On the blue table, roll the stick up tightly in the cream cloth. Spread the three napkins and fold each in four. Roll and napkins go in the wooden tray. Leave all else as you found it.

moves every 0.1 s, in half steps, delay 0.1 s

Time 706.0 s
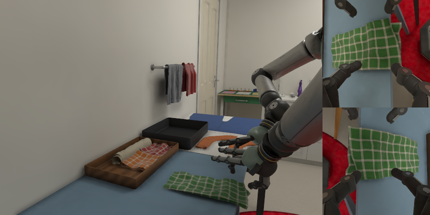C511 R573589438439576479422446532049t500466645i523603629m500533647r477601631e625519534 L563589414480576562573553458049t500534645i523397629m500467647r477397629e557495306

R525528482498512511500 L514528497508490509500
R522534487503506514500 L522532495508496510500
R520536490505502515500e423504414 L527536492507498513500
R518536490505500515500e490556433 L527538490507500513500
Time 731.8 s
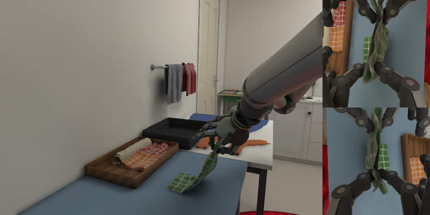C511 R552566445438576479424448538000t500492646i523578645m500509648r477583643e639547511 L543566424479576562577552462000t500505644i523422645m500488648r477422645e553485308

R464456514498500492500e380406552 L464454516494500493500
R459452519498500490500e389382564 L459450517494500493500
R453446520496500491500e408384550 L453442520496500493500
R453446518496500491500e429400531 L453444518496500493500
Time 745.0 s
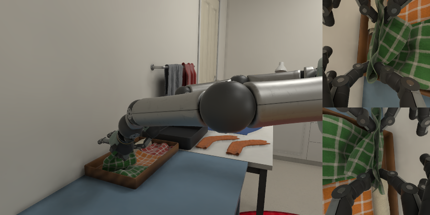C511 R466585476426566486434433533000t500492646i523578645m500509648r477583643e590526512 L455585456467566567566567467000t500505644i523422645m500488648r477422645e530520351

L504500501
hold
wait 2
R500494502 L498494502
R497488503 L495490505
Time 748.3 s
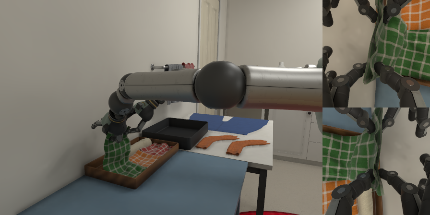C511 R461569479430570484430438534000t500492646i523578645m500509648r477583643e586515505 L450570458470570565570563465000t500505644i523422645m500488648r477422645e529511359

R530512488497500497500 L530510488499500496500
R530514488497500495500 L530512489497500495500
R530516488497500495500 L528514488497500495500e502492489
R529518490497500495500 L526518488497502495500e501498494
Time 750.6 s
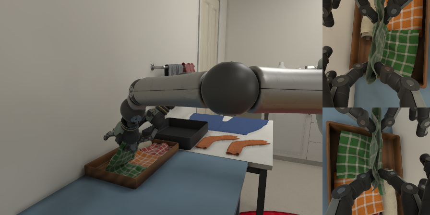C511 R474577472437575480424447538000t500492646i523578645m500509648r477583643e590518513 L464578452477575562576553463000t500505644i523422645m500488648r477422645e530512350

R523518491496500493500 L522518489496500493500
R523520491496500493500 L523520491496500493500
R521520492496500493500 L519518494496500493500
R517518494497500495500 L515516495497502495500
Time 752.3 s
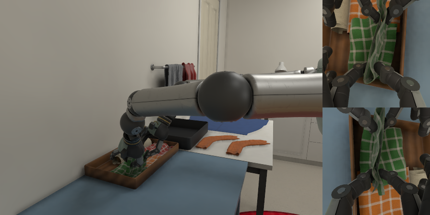C511 R480593469452583473416465542000t500492646i523578645m500509648r477583643e586524504 L469594449492583555584535459000t500505644i523422645m500488648r477422645e528517358

R493524506497500495500 L493522506496500493500
R495520505497500497500 L493518506497500495500
R497512507499500496500 L495512505
R500506502 L498508502498500498500
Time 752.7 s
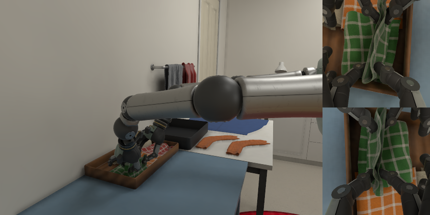C511 R477598470456585471414470542000t500492646i523578645m500509648r477583643e583525495 L467598450496585553585530458000t500505644i523422645m500488648r477422645e528519365

hold
R506502501
hold
hold
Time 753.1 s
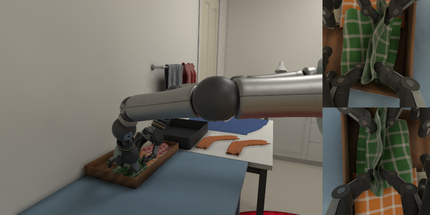C511 R477599471456585471414471542000t500492646i523578645m500509648r477583643e583525493 L466599450497585552586529457000t500505644i523422645m500488648r477422645e528519367

hold
hold
R508500500
R510500500
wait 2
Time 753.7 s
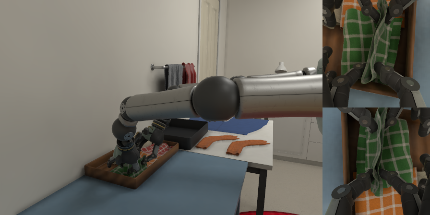C511 R477599470456585471414470542000t500492646i523578645m500509648r477583643e583525494 L466599450497585552586529457000t500505644i523422645m500488648r477422645e528519367

hold
R504492501501500504500 L502492502503500503500
R504480501502500508500 L502480502504500507500
R503468503504500511500 L500468502504500511500
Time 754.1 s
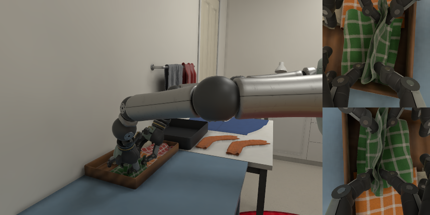C511 R477597471455585472415469542000t500492646i523578645m500509648r477583643e584525499 L466598450495585553585531458000t500505644i523422645m500488648r477422645e528518364

R499458504507500515500 L499460504507500515500
R495456505508500517500 L497456505510500516500e504482469
R491458506508500517500 L493458504508500517500
R488460509507500515500 L487460507507500515500
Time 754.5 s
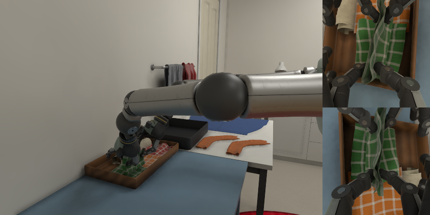C511 R476588471446581476419457540000t500492646i523578645m500509648r477583643e587522507 L465589451486581558581543460000t500505644i523422645m500488648r477422645e529515356

R486462511507500513500 L486464511507500513500
R480462512507500515500 L480464512507500515500
R478466513507500515500 L478464513507500515500
R477470515505500515500 L476468513507500515500
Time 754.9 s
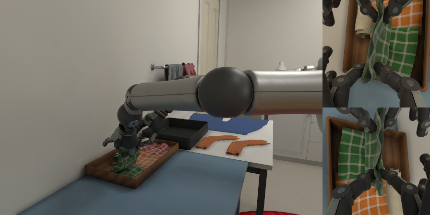C511 R471580474437576481424447537000t500492646i523578645m500509648r477583643e588520509 L460581454477575562576553462000t500505644i523422645m500488648r477422645e529514354

R475470516505500515500e497486495 L475470516507500515500
R473472516507500515500 L473474516507500515500
R470476514507500515500 L469474517507500515500
R469484517507500513500 L467482517507500513500
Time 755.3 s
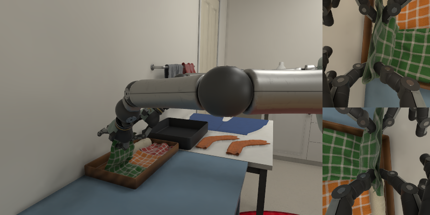C511 R464573477430569484430437534000t500492646i523578645m500509648r477583643e588518508 L454574457470569566569563466000t500505644i523422645m500488648r477422645e529514355

R467492519507500513500 L467492519507500513500
R471504516505500513500 L471504516505500513500
R478512513504500511500 L478512513504500511500
R488512511504500509500 L487512507504500507500
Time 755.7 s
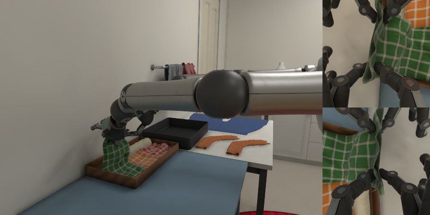C511 R456572481424563487436429531000t500492646i523578645m500509648r477583643e586520504 L446573461464563569563571468000t500505644i523422645m500488648r477422645e528517360

R495508505 L495508505503500505500
R500504502 L498504502
hold
hold
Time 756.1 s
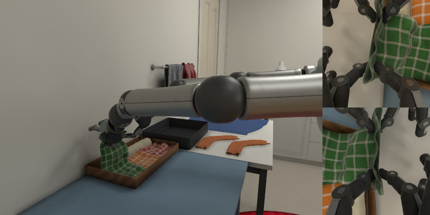C511 R454573482422561488439427530000t500492646i523578645m500509648r477583643e586521503 L444574462462561570561573470000t500505644i523422645m500488648r477422645e528518360

hold
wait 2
R502500502
hold
R504500501
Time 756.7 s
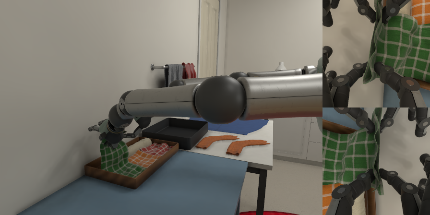C511 R454574482422561488439427530000t500492646i523578645m500509648r477583643e586521503 L444574462462560570561573470000t500505644i523422645m500488648r477422645e528518360

hold
hold
R512502498 L510500498498500498500
R519504494500500498500 L519502494
R527508490497500495500 L527506490497500497500
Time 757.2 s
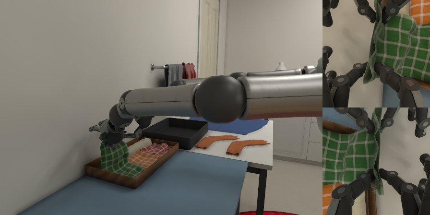C511 R456574481422561488438428530000t500492646i523578645m500509648r477583643e586521505 L446575461462561569561573469000t500505644i523422645m500488648r477422645e528518359

R532508487497500495500 L532508485496500493500e501488487
R534512487496500493500e507494515 L532508485496500493500
R534512487496500491500 L532512487496500493500
R534512487496500491500 L532514487496500491500
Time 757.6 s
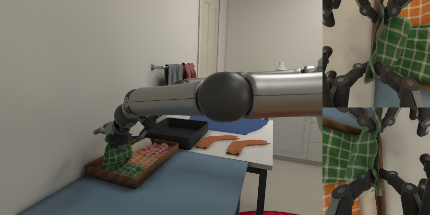C511 R462576478426565486434432533000t500492646i523578645m500509648r477583643e588521509 L452577458466565568565568467000t500505644i523422645m500488648r477422645e529516354

R534516485496500491500 L532516485496500491500
R532516487494500491500 L532516485496500491500
R530516488494500489500 L532518487494500489500
R530518488496500489500 L529516490494500489500
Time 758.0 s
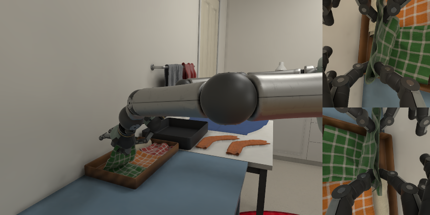C511 R469580475431570484429439535000t500492646i523578645m500509648r477583643e590522512 L459581454471570565570562465000t500505644i523422645m500488648r477422645e530516351

R530520488495500487500 L528518488493500487500
R529522490493500487500 L528522486493500485500
R526522488493498487500 L526522488493500487500
R523524491493498487500 L523524491493500487500
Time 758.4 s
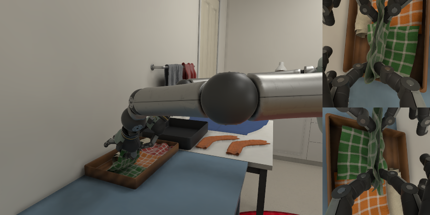C511 R475585472438576480424447537000t500492646i523578645m500509648r477583643e590523512 L464585452478576561576553462000t500505644i523422645m500488648r477422645e530516351

R521524492493500487500 L521524493493500487500
R517520494496500491500 L515518495496500491500
R511512496497500495500 L512512498497500495500
hold
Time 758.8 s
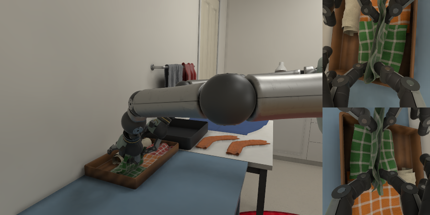C511 R478589471443579477420454539000t500492646i523578645m500509648r477583643e589524511 L467589450483579559580546461000t500505644i523422645m500488648r477422645e529517352

L504502501
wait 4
R502500502
hold
R502500500
hold
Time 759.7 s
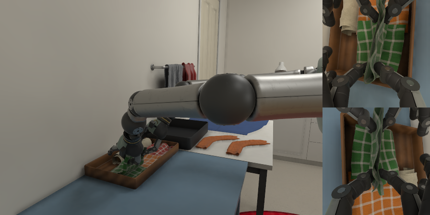C511 R477589471444579477420455539000t500492646i523578645m500509648r477583643e589524510 L467589450484580558580545461000t500505644i523422645m500488648r477422645e529517352

hold
R500504502 L500504502500500502500
R499508504500500502500 L497508503
R497514505503500503500 L495514505503500503500
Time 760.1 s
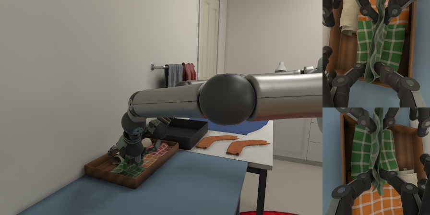C511 R477589471443579477420454539000t500492646i523578645m500509648r477583643e589525510 L467590450483579558580546461000t500505644i523422645m500488648r477422645e529517353

R495518505503500503500 L493518506
R495522503500500500500 L491520504500500500500
R495522505497500495500 L493520506497500495500
R497524505494500489500 L497524505494500489500
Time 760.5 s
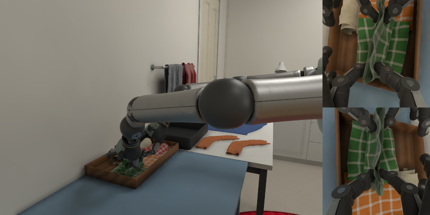C511 R475593471443579477420454539000t500492646i523578645m500509648r477583643e588527507 L464594451483579559579546461000t500505644i523422645m500488648r477422645e529520356

R498522502493500485500 L498522502493500485500
R504520499493500485500 L504518501493500485500
R510512498493500487500 L508514498493500487500
R512508498496502491500e485494448 L508510498494500491500
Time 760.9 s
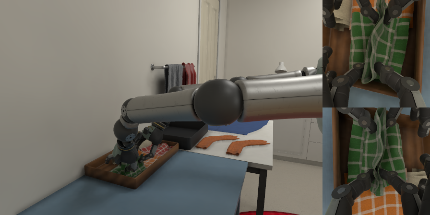C511 R474598472452583473416465541000t500492646i523578645m500509648r477583643e583526494 L464599452492583555584535459000t500505644i523422645m500488648r477422645e528520365

R510504500499502494500e489494459 L508504498497500495500e499492525
R508502500499500496500e493494469 L506502499
Re496494482
hold
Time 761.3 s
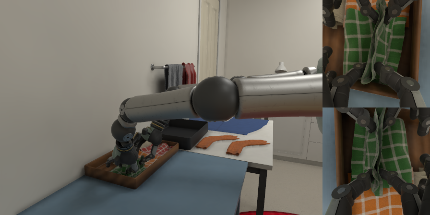C511 R475599471455585472415469542000t500492646i523578645m500509648r477583643e582525489 L465600451495585553585531458000t500505644i523422645m500488648r477422645e528519367

hold
hold
hold
R510502500
R512502499
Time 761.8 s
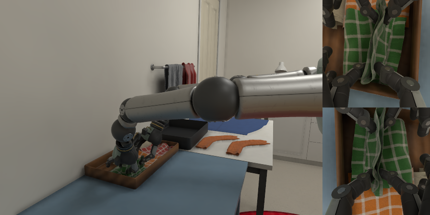C511 R475599471455585472415469542000t500492646i523578645m500509648r477583643e582525490 L465600451495585553585531458000t500505644i523422645m500488648r477422645e528519367

hold
hold
R508500498
hold
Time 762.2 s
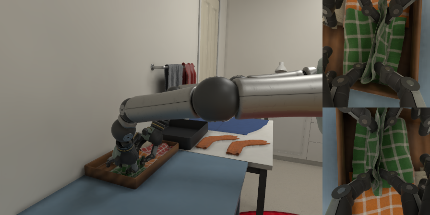C511 R476599471455585472415469542000t500492646i523578645m500509648r477583643e583525492 L465600451495585553585531458000t500505644i523422645m500488648r477422645e528519367

Rt500513494i500501500m500480491r500506496 Lt500491495i500499500m500519491r500499500
R509502502t500504496i500509496m500491494r500507495 L504500501t500500498i500491496m500510495r500490495
R510502500t500492499i500515492m500505498r500513491 L506500501498500498500t500512500i500482490m500497498r500483491
R510500500498500498500t500486499i500518489m500512499r500519485 L506500499t500517501i500482488m500491499r500482489
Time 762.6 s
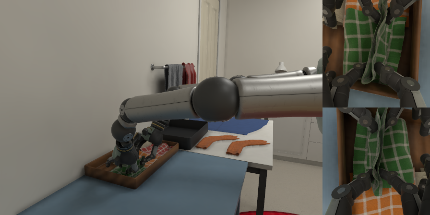C511 R476599471455585472415469542000t500491646i523582643m500509647r477585643e583525493 L465600451495585553585531458000t500506644i523417643m500489647r477418643e528519367

R512498498497500497500t500484500i500516489m500514500 L508498498499500496500t500518501i500484488m500488500r500486490
R513498495497500497500t500489500i500512491m500510500r500511491 L511498496499500496500t500512501i500490492m500491501
R515498495497500497500t500495500m500504500r500508493 L513498495497500497500t500505500m500496500r500495496
R520496496499500496500 L515496495497500497500
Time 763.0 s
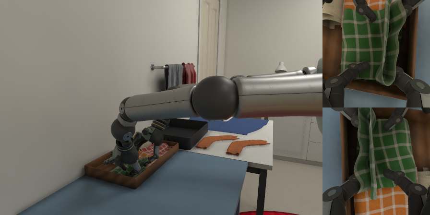C511 R477599471457585470414472543025t500478645i523600631m500521646r477598633e583525492 L466599450497585552586528458025t500522645i523399630m500479647r477404635e528518367

R521494493499500496500r500504496 L519492494497500497500r500496497
R525490493497500497500i500501499r500503497 L521490492497500497500r500496496
R527486490497500497500 L523488491499500496500r500497497
R527486490497500497500r500502498 L523484491499500496500r500497497
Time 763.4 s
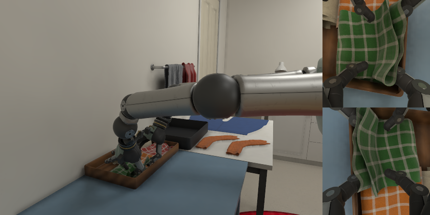C511 R481597469460586469413475543025t500479645i523602630m500521647r477600631e584524498 L470598449500586550587525457026t500522645i523398629m500479646r477400632e528517364

R526484488497500497500 L523482491497500495500
R525480491499500494500t500497501 L523480491
R521476493 L521476493499500496500
R519468492t500499500 L517468492
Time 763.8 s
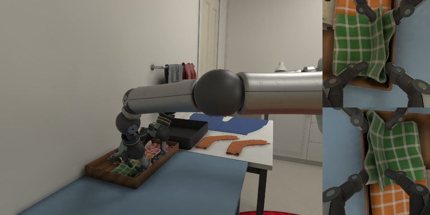C511 R485593467463587468413479544026t500478645i523603629m500521647r477599632e586522503 L474593447502587549588522457026t500522645i523398629m500479646r477398629e528514360

R516470497 L513468495
R510482500498498500500 L510482498
hold
hold
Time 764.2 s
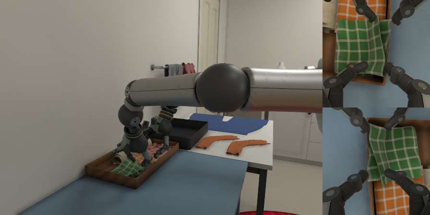C511 R487588466463587467412479543026t500477645i523603629m500521647r477599632e586520505 L476588446503587549588521457026t500522645i523398629m500479646r477398629e529512358

hold
R504500499
hold
R502498500
hold
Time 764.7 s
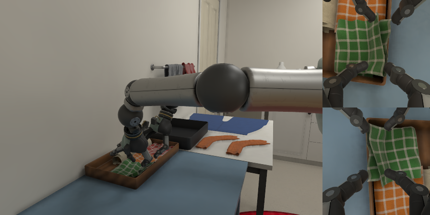C511 R487588466463587467412479543026t500477645i523603629m500521647r477599632e586520505 L476588446503587549588521457026t500522645i523398629m500479646r477398629e529512358

R502500500
hold
hold
R494502501 L493498506
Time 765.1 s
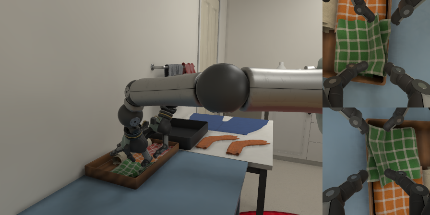C511 R487588466463587467412479543026t500477645i523603629m500521647r477599632e586520504 L476588446503587549588521457026t500522645i523398629m500479646r477397629e529512358

R480502504500500502500 L484496510500500502500
R466504505 L472496514501502504500
R460506506503502503500 L467498517501502506500
R463508508503502505500e480500388 L467502519501500506500
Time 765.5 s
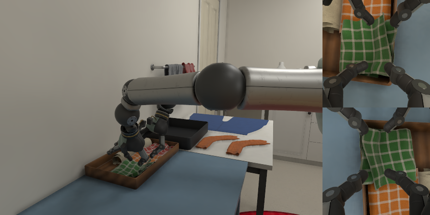C511 R480589467462587467412478543026t500477645i523603629m500521647r477599632e582519489 L471588448502587550587523456026t500522645i523398629m500479646r477397629e528512366

R466504511504502509500e490510424 L473510518503498505500
R470506512504502509500e496518464 L475516518504500507500
R476526513503502505500 L477528517502500508500
R482540510503500505500 L481538514501500506500
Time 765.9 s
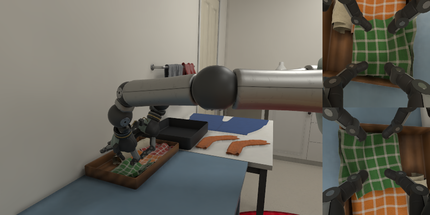C511 R471590469458586470414473543026t500477645i523603629m500521647r477599632e580523477 L464590452498586552586528457026t500522645i523398629m500479646r477397629e528515374

R489542506 L486540509503500505500
R497538505501500504500 L495538503
R504532501501500504500 L500530502
R507526503 L504524501500498502500
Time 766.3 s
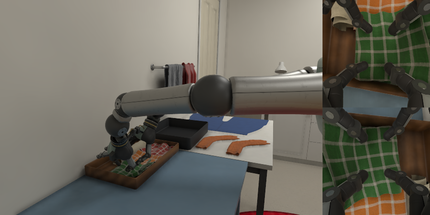C511 R468599470456585471414470542026t500477645i523603629m500521647r477599632e581530477 L460599454496585553585530457026t500522645i523398629m500479646r477397629e529520377

R507522503 L504520499
R509516502500500502500 L503518497
R508510500e502498508 L504512499
R510506500
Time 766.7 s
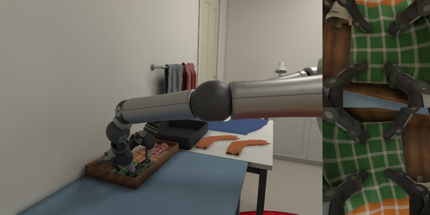C511 R468603470455585471415469542026t500477645i523603629m500521647r477599632e582532478 L460603454495585553585531458026t500522645i523398629m500479646r477397629e529523377

L504502501
hold
R505498503500500502500 L502500502500500502500
R503498503501500504500 L498500502501500504500
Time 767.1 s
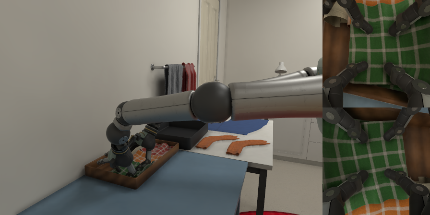C511 R468604470455585471415469542026t500477645i523603629m500521647r477599632e582532479 L460603454495585553585531458026t500522645i523398629m500479646r477397629e529523377

R503498503503500505500 L498500502503500505500
R501498504504500507500 L498498502504500507500
R501498504504500507500 L497498503504500507500
R501500504503500505500 L497498505503500505500
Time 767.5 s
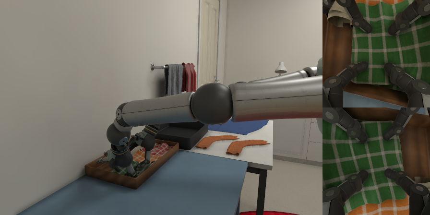C511 R466604471452583473416464541026t500477645i523603629m500521647r477599632e581530480 L459603455491583555584536459026t500522645i523398629m500479646r477397629e529523375

R501498504503500505500 L497500503501500506500
R502500502502500508500e498500502 L497500503504500507500e498496498
R501498506502500508500e499498506 L497498503504500507500
R505500503503500505500e500500502 L500498502503500505500
